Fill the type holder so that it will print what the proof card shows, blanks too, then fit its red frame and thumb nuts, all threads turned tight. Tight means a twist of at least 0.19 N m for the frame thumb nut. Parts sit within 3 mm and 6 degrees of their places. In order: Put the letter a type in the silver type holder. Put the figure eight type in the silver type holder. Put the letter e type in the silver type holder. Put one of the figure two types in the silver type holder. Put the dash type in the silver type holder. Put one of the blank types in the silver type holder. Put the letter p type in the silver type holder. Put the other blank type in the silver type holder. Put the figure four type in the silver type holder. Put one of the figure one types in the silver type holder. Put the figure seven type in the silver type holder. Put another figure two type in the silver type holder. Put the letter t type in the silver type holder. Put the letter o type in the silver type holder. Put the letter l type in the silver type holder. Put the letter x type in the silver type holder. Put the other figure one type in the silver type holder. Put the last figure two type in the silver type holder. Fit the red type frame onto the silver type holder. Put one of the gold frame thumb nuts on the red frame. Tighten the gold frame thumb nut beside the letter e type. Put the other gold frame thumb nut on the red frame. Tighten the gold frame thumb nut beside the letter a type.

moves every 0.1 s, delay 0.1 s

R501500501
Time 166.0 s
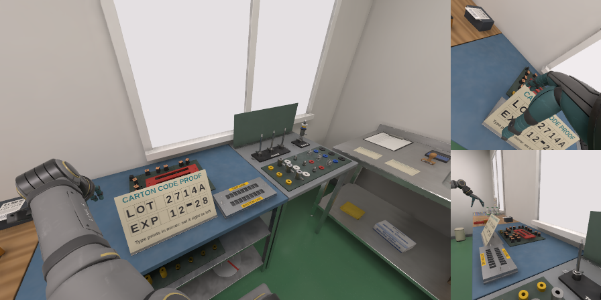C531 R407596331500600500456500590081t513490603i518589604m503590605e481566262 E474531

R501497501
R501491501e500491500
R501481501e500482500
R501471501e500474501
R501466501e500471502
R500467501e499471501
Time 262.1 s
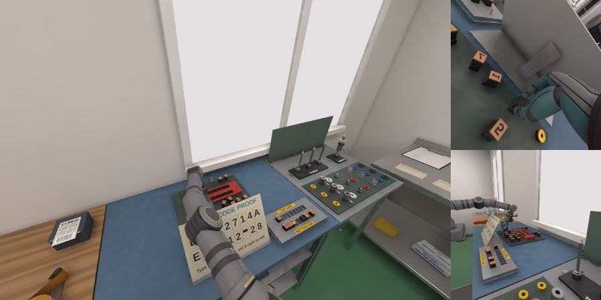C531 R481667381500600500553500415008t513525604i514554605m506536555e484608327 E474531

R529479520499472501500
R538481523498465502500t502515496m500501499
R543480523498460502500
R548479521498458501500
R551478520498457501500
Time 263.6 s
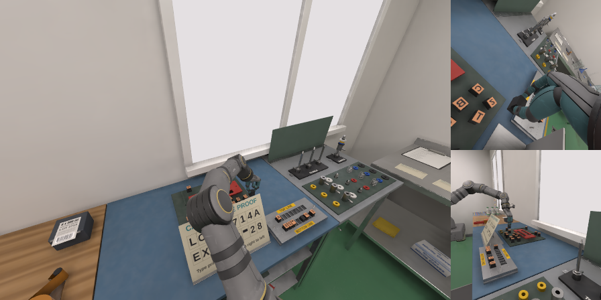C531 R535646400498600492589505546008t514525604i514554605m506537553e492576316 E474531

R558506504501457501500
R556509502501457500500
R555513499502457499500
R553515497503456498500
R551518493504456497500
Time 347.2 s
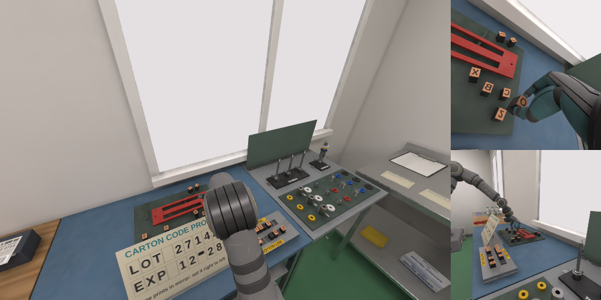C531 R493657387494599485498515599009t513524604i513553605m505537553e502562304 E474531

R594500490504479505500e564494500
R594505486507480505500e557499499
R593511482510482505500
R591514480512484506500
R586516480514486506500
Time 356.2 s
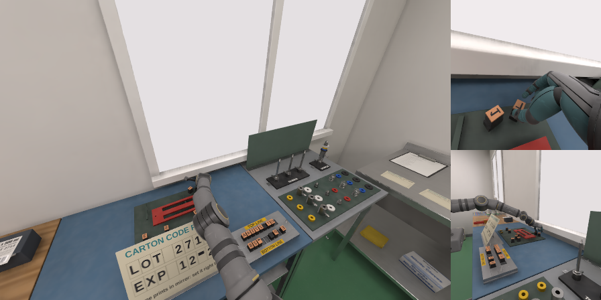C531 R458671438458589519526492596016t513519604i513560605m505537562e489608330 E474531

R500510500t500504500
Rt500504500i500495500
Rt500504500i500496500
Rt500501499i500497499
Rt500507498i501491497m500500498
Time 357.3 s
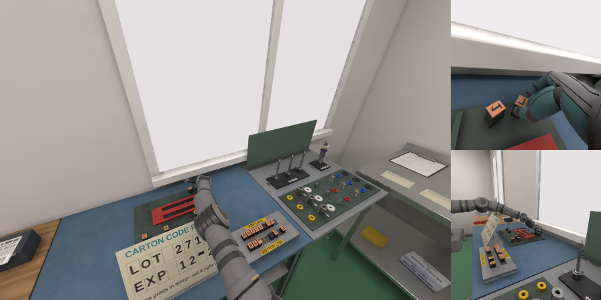C531 R458674438458589519526492596008t513524604i513553605m505537558e489611331 E474531

R502468500
R510466497499498500500
R521470493497495500500m500500498
R537477486495491501500e524456499
R550484479493487501500e538452500
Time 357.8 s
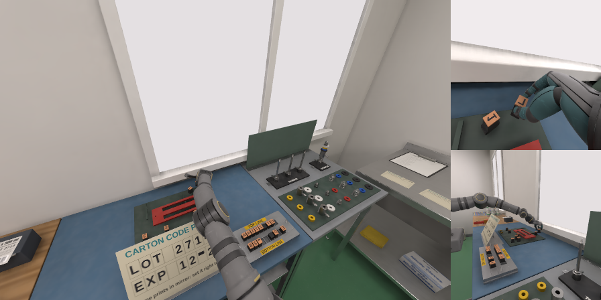C531 R460664438458589518525493597008t513524604i513553605m505537555e490602330 E474531

R562489472493485501500m500501498
R568491467493483501500
R571492463494483501500
R572493461495483502500
R572494460497484502500
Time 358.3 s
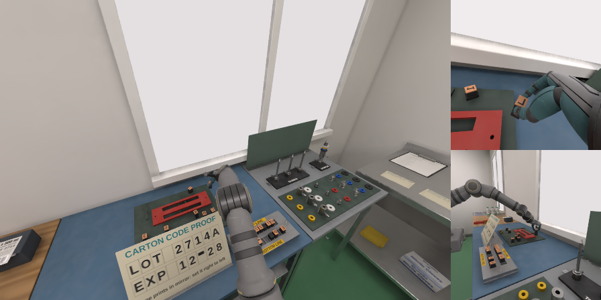C531 R482660427455589502507501600009t513524604i513553605m505538553e507585329 E474531

R573496459498485503500
R573498458499486503500
R573500457499487503500e539488488
R573502456499487504500e536493489
R573504456499488504500
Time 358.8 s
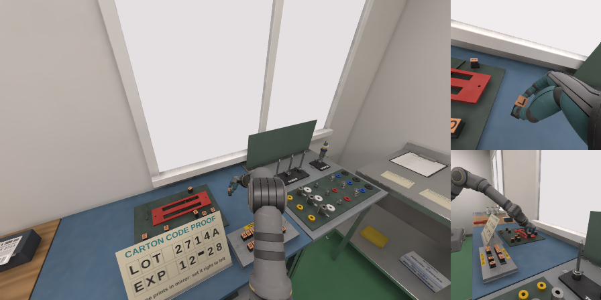C531 R509658411453588491487503599009t513524604i513553605m505538552e526575324 E474531

R573505456499488504500
R573507456499488504500
R572507457499488504500
R571508457499488504500
R567507460499489503500
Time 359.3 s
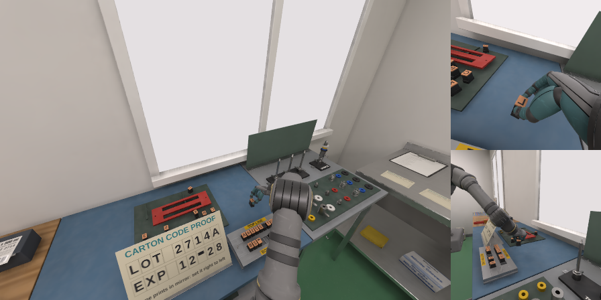C531 R536660394450585483472503596009t513524604i513553605m505538552e539575321 E474531

R561508463499490503500
R548507470499492502500
R535506478499494502500
R521504487
hold
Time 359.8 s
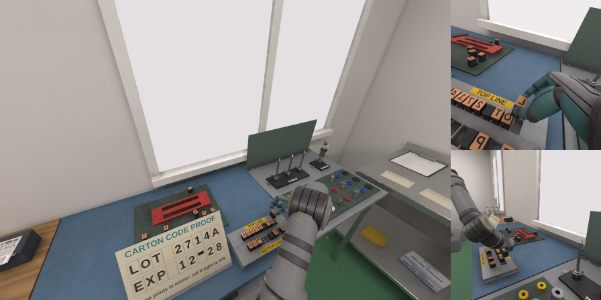C531 R558662380450583476460502591009t513524604i513553605m505538552e551581320 E474531

hold
hold
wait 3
R498500501
hold
hold
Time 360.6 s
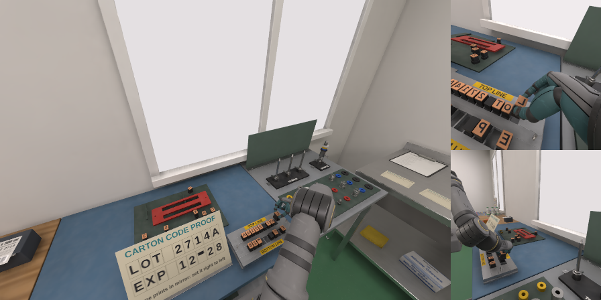C531 R561663379450583475458502591009t513524604i513553605m505538552e552583320 E474531

hold
hold
R499509501498499499500
R498517501496498499500
R498521501
R498519501497499499500
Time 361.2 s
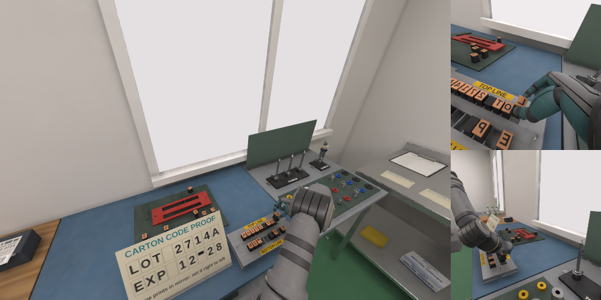C531 R560665379450583473458504591009t513524604i513553605m505538552e552584321 E474531

R498513502
R498508503500500500500
R499504502503500501500
R500502500506501503500
R502501498507501505500t500515495
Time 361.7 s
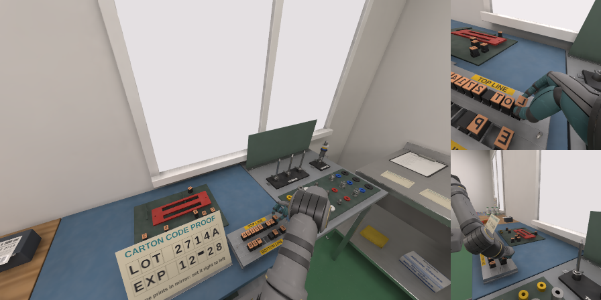C531 R560670379451582471457506590009t513524604i513553605m505538552e553587323 E474531

R503501497507501505500
R503501498
R503501499504500500500
R500502499504500495500
R497504498505500491500
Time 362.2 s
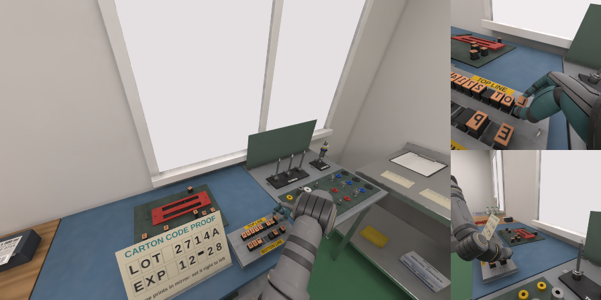C531 R561671379447582478458496591009t512524604i513553605m505538552e556588322 E474531

R495505498505500490500
R495505498504500491500
R497504499
hold
hold
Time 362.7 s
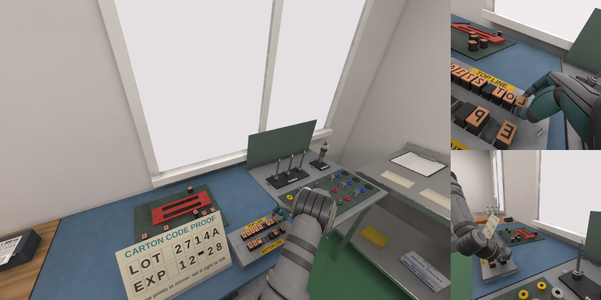C531 R560673378456588483457496590009t512524604i513553605m505538552e553584320 E474531

R499500500
hold
hold
Rt501511497i502489497
R499499500t501504499i501496499
Rt500499500i500501500
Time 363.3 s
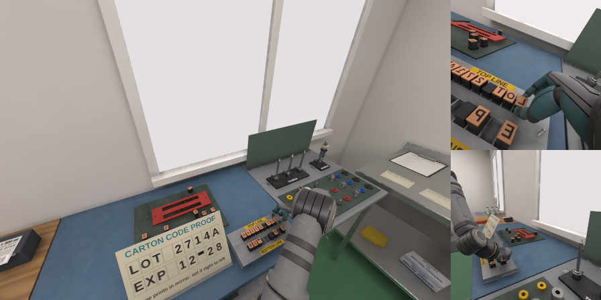C531 R560673378456588483457496590009t512524604i513554605m505538552e553583320 E474531

R499497500t500499500i500501500
R500488500t500498500i500502500
R498478501t500498500i500502500
R489473502500499499500t500497500i500502500
R477472504500499497500t500498500i500502500m500500501
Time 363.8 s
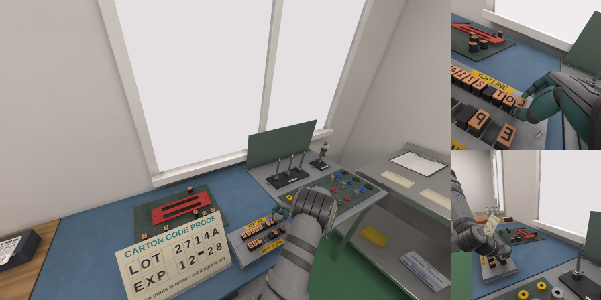C531 R559669378456588483457496590013t512522604i513557605m505538552e552582319 E474531

R458478507500498494500t500498500i500502500m500499505
R442481510500498492500i500502500m500498506
R427484513499497489500m500499506
R418483514499496488500m500500505
R413482514499496487500m500500504
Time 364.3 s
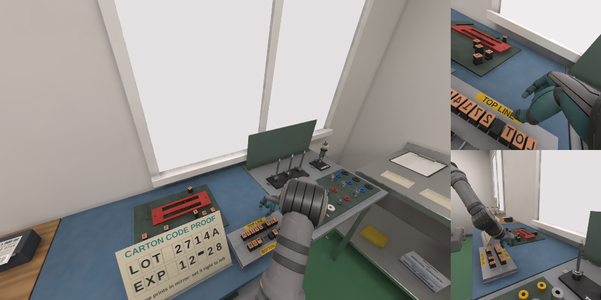C531 R542661382465592482455500589016t512520604i513559605m505536559e542572316 E474531

R411482514499496487500m500500502
R410484513500496488500m500500502
R410487513501495488500
R410494511502495488500
R409501510504494488500e456500500
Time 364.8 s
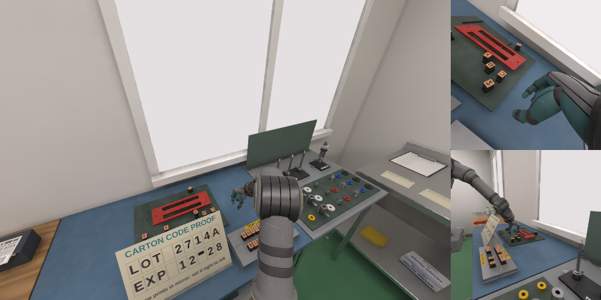C531 R509656387482596479450509586016t512519604i513560605m506536562e525564312 E474531

R410511507506494488500
R412519505508494489500
R418524504509495490500
R426526503509495491500
R441522502508496493500
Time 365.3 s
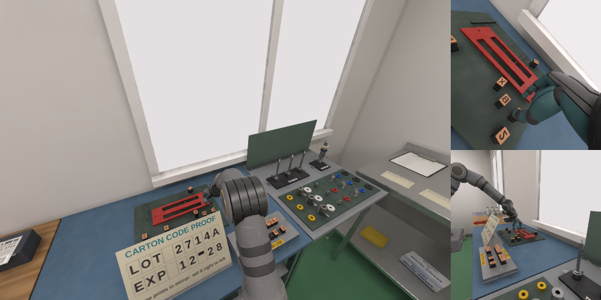C531 R476661390499599486446511583016t512519604i513560605m506536562e509566314 E474531

R457517502506497495500
R476510501
hold
hold
R499500500
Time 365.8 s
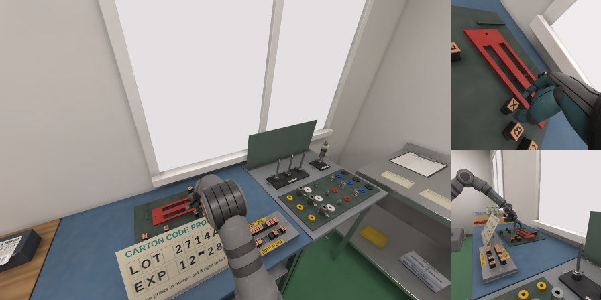C531 R463667391505600493444509582016t512519604i513560605m506536562e498571315 E474531

hold
hold
R501507500
R501515500
R501520500500501499500
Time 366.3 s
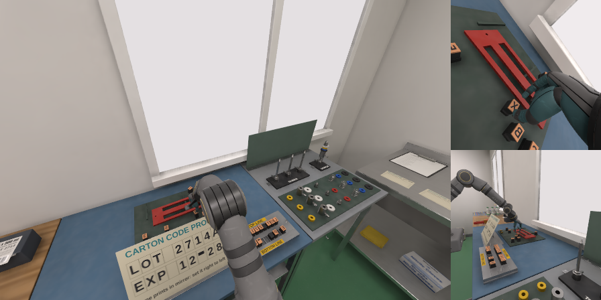C531 R462668391505600493444509582016t512519604i513560605m506536562e498571315 E474531

R501520500t501502500i500498500
R500515500t501504500i500495500
R500511500500500500500
Ri500495500
Rt500503500i500496500
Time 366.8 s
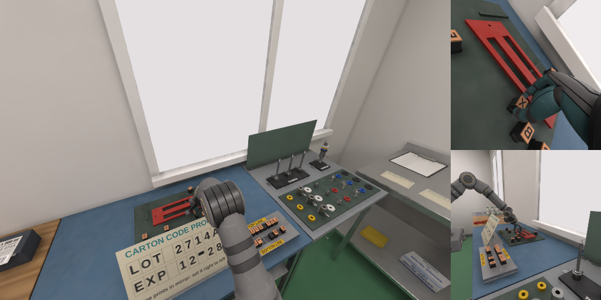C531 R462674391505600493444509583011t513522604i513556605m506536562e498574318 E474531

Rt500502500i500497499
Rt501509498i502491497m500500498
Rt501514496i502486495m500500497
Rt501515495i502486495
Rt501515495i502486495m500500497
Rm500500497
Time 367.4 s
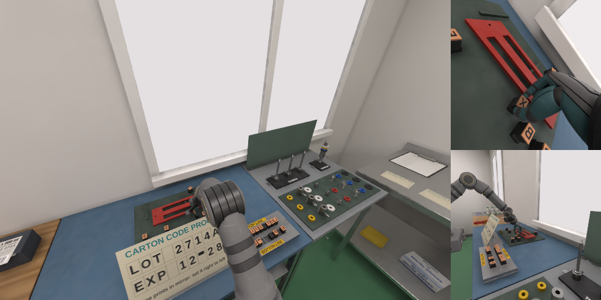C531 R462674391505600493444509583009t513524604i513553605m506536560e498574318 E474531

R501500500
R502500500t501514496i502485495m500500497
hold
hold
Rm500500498
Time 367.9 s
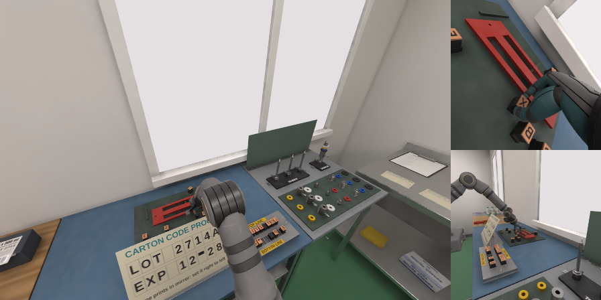C531 R462674391505600493444509583008t513524604i513553605m506536556e498574318 E474531

hold
hold
R501494500m500501498
R501487500
R500476500
R501468500500501500500
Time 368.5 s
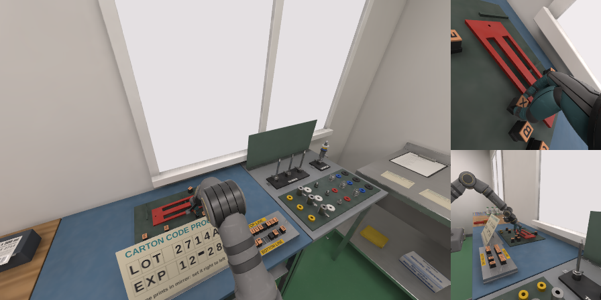C531 R463673390505600493444509582009t513524604i513553605m506537553e498574318 E474531

R506467500500505500500
R513471501499511500500
R524479501499520500500
R533486502499528501500
R541491502499535501500
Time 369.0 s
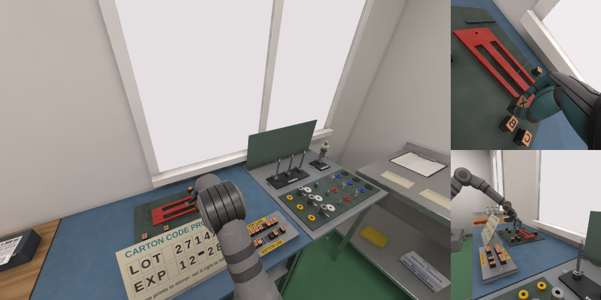C531 R467662391504600492455509589009t513524604i513553605m506537553e497569311 E474531

R546493502499539501500
R549493501499542501500
R550493500499543501500
R550492498500543501500
R549492497500543501500e469513484
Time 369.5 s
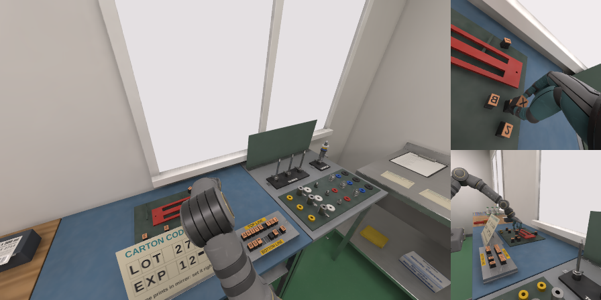C531 R484659391497599489505511599009t513524604i513553605m506537553e491567304 E474531

R548493495501543500500e468517486
R547494494501544500500e468521489
R547495492502544500500e471522492
R546495490502544500500e474524496
R546496488502543500500e476525499
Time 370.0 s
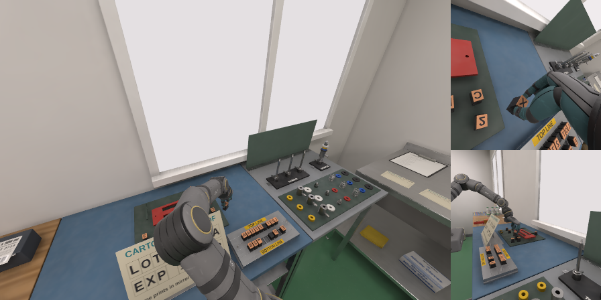C531 R502657388491599494558510581009t513524604i513553605m506537553e480573300 E474531

R545498487502543499500e479526502
R544499485502543499500e481527506
R543501484503543499500
R543502483503543498500
R542503482502543498500
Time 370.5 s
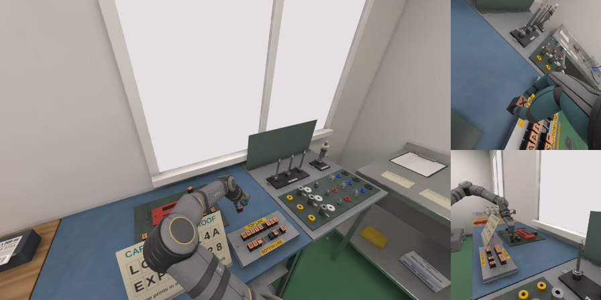C531 R519657383490599503592508537009t513524604i513553605m506537553e472582300 E474531

R542504482502543497500
R541504482501543497500
R541506481501543497500
R541506481501543497500
R541507481501543497500
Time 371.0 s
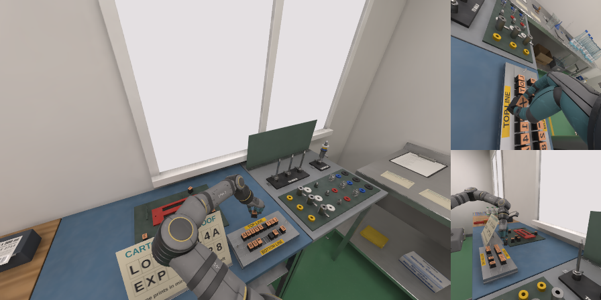C531 R535658376497600509598505481009t513524604i513553605m506537553e471592308 E474531

R540507481501543496500
R540508481500543496500
R539508482499543496500e525522534
R538507483499541497500e529521534
R534507485499537497500
